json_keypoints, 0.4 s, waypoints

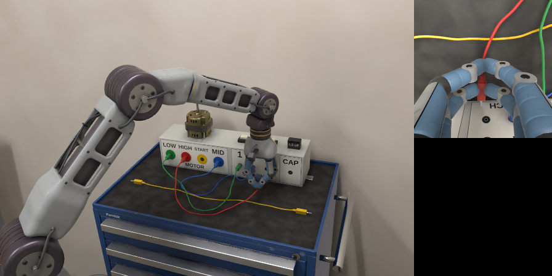R 827 -367 55, -1 0 -100, -1 100 0, 0, tips 19 -2 146, 18 6 148, -18 8 145, -18 -13 146. Camera -199 -690 737, 81 39 -44, 40 -91 -6
{"arm": {"points": [827.8, -367.1, 174.9, 826.8, -376.8, 54.8, 826.6, -356.8, 54.9], "thumb": [18.7, -2.1, 145.9], "index": [18.4, 6.1, 148.0], "middle": [-18.4, 8.1, 145.3], "ring": [-18.4, -12.6, 145.5]}}

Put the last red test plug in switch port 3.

{"arm": {"points": [839.3, -362.6, 173.1, 839.1, -372.2, 53.1, 838.6, -352.2, 53.2], "thumb": [18.7, 33.6, 117.1], "index": [18.4, -45.4, 100.0], "middle": [-18.4, -39.8, 103.9], "ring": [-18.4, 36.2, 106.1]}}
